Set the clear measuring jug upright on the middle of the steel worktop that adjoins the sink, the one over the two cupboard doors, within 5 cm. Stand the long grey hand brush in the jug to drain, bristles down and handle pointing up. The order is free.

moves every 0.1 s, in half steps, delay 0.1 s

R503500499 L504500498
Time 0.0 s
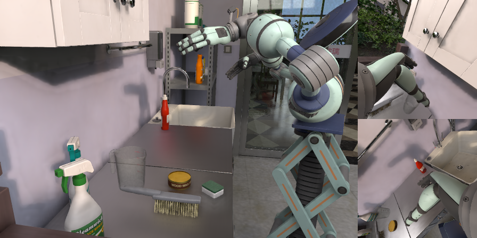C517 R572539603442547433446540574096t515488623i521606624m504606625r487607622e659545671 L505504493425553541554513583096t515512623i521394624m504394625r487393622e584513420

L503500495
L499502490
L493508480498498499500
L485516471496498495500
L478526462494498494500e487508502
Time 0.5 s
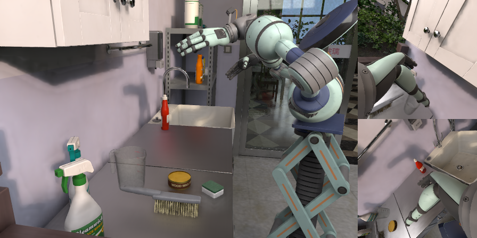C517 R572539603442547433446540574096t515488623i521606624m504606625r487607622e659545671 L503506490426554539554513583096t515512623i521394624m504394625r487393622e583516419

L471536454493498492500e487516499
L465544448490498490500e485520498
L463556444489498487500e479528500
L462566446487500486500e482528499
L459578451484502484500
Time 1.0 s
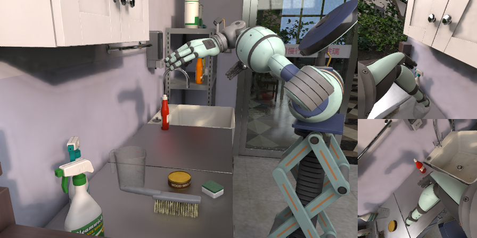C517 R572539603443547433446540574096t515488623i521606624m504606625r487607622e659545671 L493520478432565533555515582096t515512623i521394624m504394625r487393622e580528416

L457588459479506484500e474530506
L458596469478508483500e456548512
L458602481474512481500e442568517
L459606495472514480500e427580527
R502498497 L461606512472518480500e419592532
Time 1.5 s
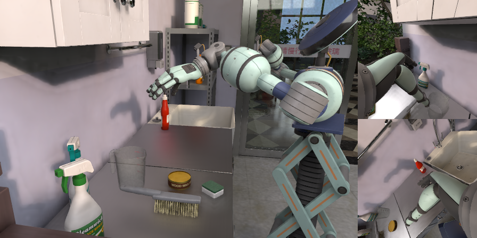C517 R572539603442547433446540574096t515488623i521606624m504606625r487607622e659545671 L481545473447581524565522573096t515512623i521394624m504394625r487393622e576537416

L463600525471520481500
L469594535470522483500e417598549
Re497508498 L475586541471524486500e426584552
L478576543472524489500e433572554
L482564547471524490500e436564556
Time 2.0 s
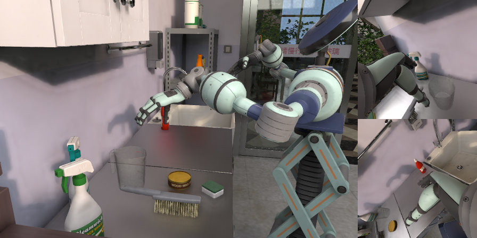C517 R572539602442547433446540574096t515488623i521606624m504606625r487607622e659545671 L472570482463593509581527551096t515512623i521394624m504394625r487393622e563551424

L485554547473522491500e440550558
L487542543476520493500e449540554
L491534536478518494500e457532547
L496528528481514496500e461522544
L498520520488510498500
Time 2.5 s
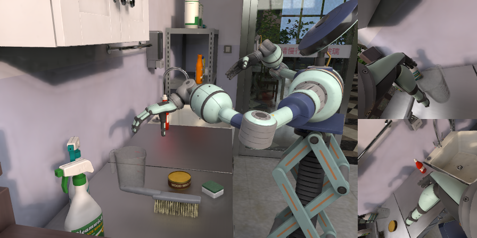C517 R572539603442547433446540574096t515488623i521606624m504606625r487607622e659545671 L469582492469595494590531529096t515512623i521394624m504394625r487393622e555558432

L499510513494506499500
L501502505497502501500
hold
L504500498500500500500
L502498497
L502498497
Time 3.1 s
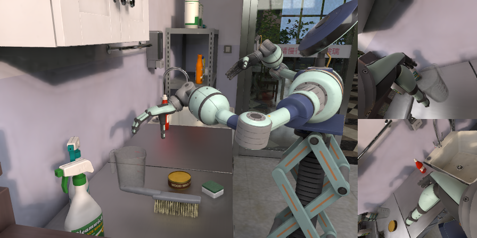C517 R572539602442547433446540574096t515488623i521606624m504606625r487607622e659545671 L469583494470595491591532526096t515512623i521394624m504394625r487393622e553559434

L502504497t500497501i500503501m500503500r500504500
L499514497t500496501i500505501m500505500r500505500
L497522498t500495501m500505500r500505500
L495524497t500496501i500505500m500505500r500505500
L496526495t500494500i500505500m500505500r500505500
L498524496i500505500m500505500r500505500
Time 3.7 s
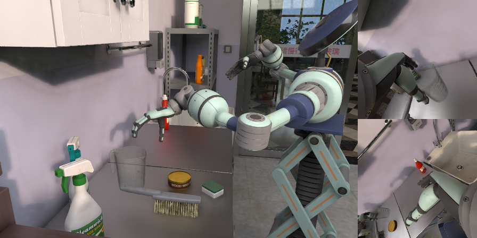C517 R572539602443547433446540574096t515488623i521606624m504606625r487607622e659545671 L467588494470595491591532526090t515506625i521402625m504400625r488400622e553560434

L497524498t500496500i500505500m500505500r500505500
L497524498t500496500i500505500m500505500r500505500
L498524496t500495500i500505500m500505500r500505500
L498524496500502500500i500505500m500505500r500505500
L499524497t500496500i500505500m500505500r500505500
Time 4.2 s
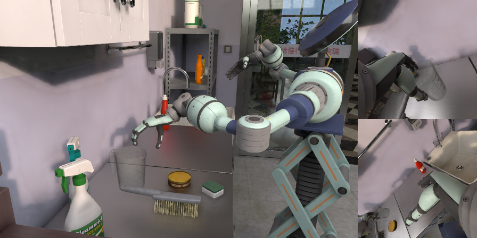C517 R572539602442547433446540574096t515488623i521606624m504606625r487607622e659545671 L466595494470595492591531525074t515498625i521410625m504408625r488408622e553562434

L499526497t500496500i500505500m500505500r500505500
L499524497t500496500i500505500m500505500r500505500
L501524498t500496500i500505500m500505500r500505500
L501524498t500496500i500505500m500505500r500505500
L501526498t500496500i500505500m500505500r500505500
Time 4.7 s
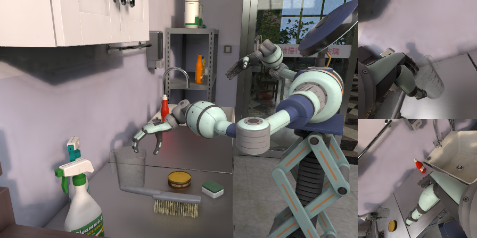C517 R572539602442547433446540574096t515488623i521606624m504606625r487607622e659545671 L465602494470595492592531525061t515493625i521418625m504416625r488416622e554564434

L501524498t500496500i500505500m500505500r500505500
L501524498t500496500i500505500m500505500r500505500
L503518499t500496500i500505500m500505500r500505500
L504508498t500496500i500505500m500505500r500505500
Lt500495500i500505500m500505500r500505500
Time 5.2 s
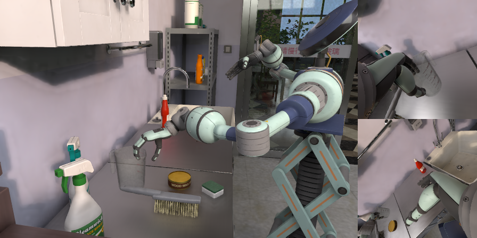C517 R572539602442547433446540574096t515488623i521606624m504606625r487607622e659545671 L465608494470595492592531525047t515487624i521425625m504424625r488424622e554565434

Lt500495500i500505500m500505500r500505500
Lt500495500i500505500m500505500r500505500
Lt500495500i500505500m500505500r500505500
Lt500495500i500505500m500505500r500505500
Lt500495500i500505500m500505500r500505500
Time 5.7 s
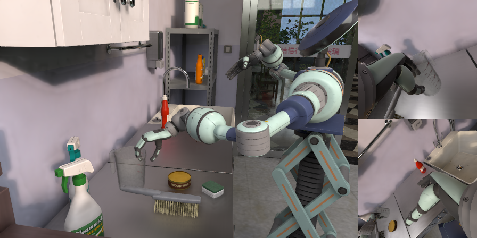C517 R572539602442547433446540574096t515488623i521606624m504606625r487607622e659545671 L465608494470595492592531525032t515479625i521433625m504432625r488432622e554565434

Lt500495500i500505500m500505500r500505500
Lt499495500i500505500m500505500r500505500
Lt499495500i500505500m500505500r500505500
Lt500494500i500505500m500505500r500505500
Lt500494500i500506500m500505500r500505500
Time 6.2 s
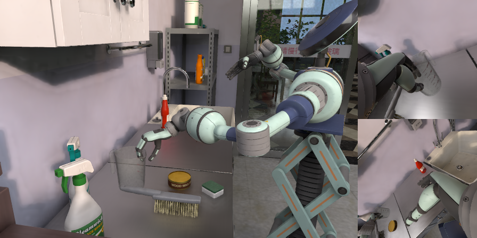C517 R572539602442547433446540574096t515488623i521606624m504606625r487607622e659545671 L465608494470595492592531525017t515472625i521441626m504439625r488439622e554565434

Lt500494500i500506500m500505500r499500500
Lt500494500i500506500m500505500r500498500
Lt500494500m500505500r500498500
Lt500494500i500501499m500505500
Lt501492497i500507497m500502499r500501499
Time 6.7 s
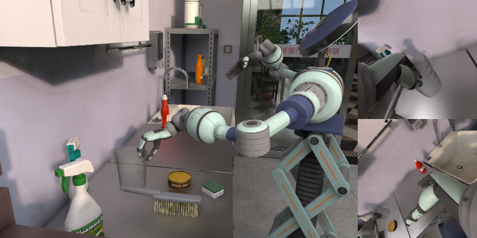C517 R572539602442547433446540574096t515488623i521606624m504606625r487607622e659545671 L465608494470595492592531525003t515464625i521447626m504447626r487440622e554565434

Lt503476490i499516493m500506496r500504499
Lt505464480i498524488m501510493r501505498
Lt505461477i496526487m501512493r501505498
Lt505461477i495526486
Li497527486m499512493
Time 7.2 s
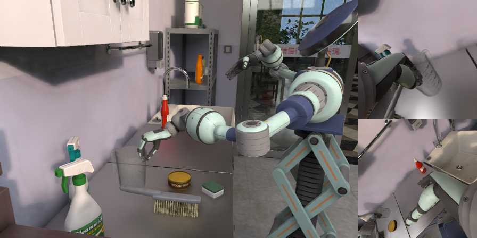C517 R572539602443547433446540574096t515488623i521606624m504606625r487607622e659545671 L465608494470595492592531525000t516461624i522448626m506448625r488442621e554565434

hold
hold
hold
hold
L504496498
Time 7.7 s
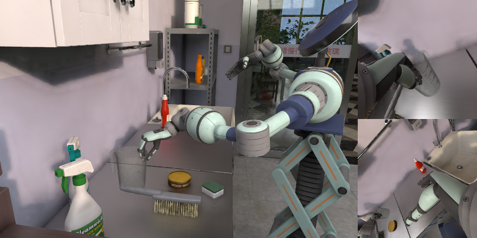C517 R572539602442547433446540574096t515488623i521606624m504606625r487607622e659545671 L465608494470595492592531525000t515461624i521448626m501448624r488444620e554565434

L505494496
hold
hold
hold
L507480508499502502500
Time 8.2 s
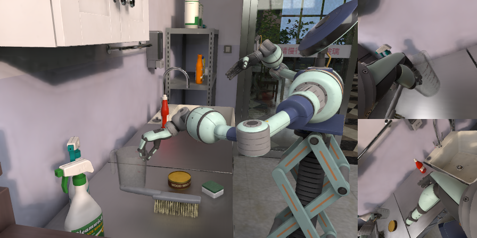C517 R572539602443547433446540574096t515488623i521606624m504606625r487607622e659545671 L465608494470595492592531525000t515461624i521448626m502448624r488444620e554565434

L513462521499508502500
L524452543502516501500t504462477i497528485m503512493r500501500
L532452564502522501500e477502528
L540464583500526500500
L544474592499528502500
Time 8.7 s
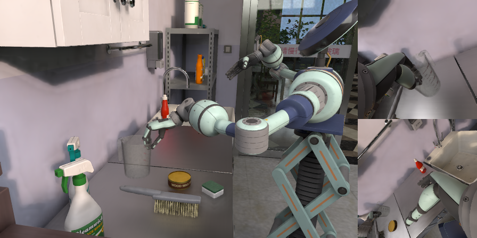C517 R572539602442547433446540574096t515488623i521606624m504606625r487607622e659545671 L471598507469595496594531511000t515462624i521449626m502449624r487443620e552563436

L546486597500530500500
L545492599500530500500
L546494597502530501500
L548496598502530501500
L548496598502530501500r500503499e468522565
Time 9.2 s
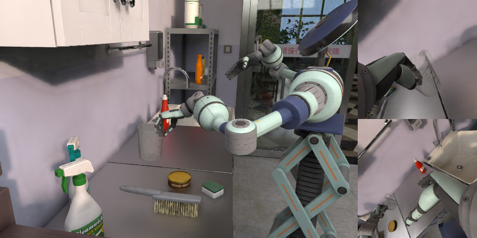C517 R572539602442547433446540574096t515488623i521606624m504606625r487607622e659545671 L483596534469595505594531485000t515462624i521449626m502449624r487443621e546569446

L547496600500530500500
L546496597499530502500
L548498598502530501500
L548498598502530501500
L545500599502530501500e476516578
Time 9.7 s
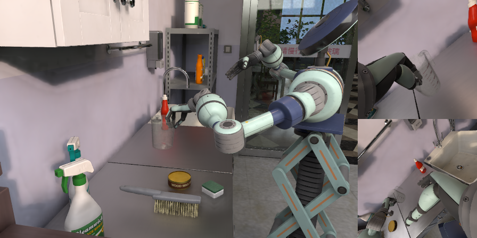C517 R572539602443547433446540574096t515488623i521606624m504606625r487607622e659545671 L495596561471595513586532460000t515462624i521449626m502449624r487444620e540574461

L546506597500530500500
L545512595500530500500
L543526587502528501500
L536536574502522501500
L526540552502516501500
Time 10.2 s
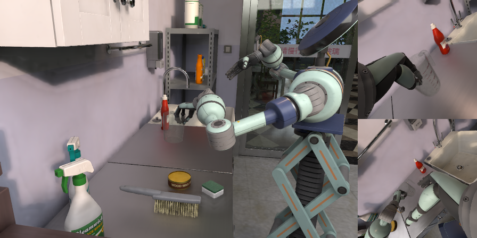C517 R572539603442547433446540574096t515488623i521606624m504606625r487607622e659545671 L506602585476595520573531439000t515462624i521449626m502449624r487444620e537579477

L517536530502510501500
L509526512502506501500
L506516506e500504516
hold
Lt504461478i497527485m503513493r501503499
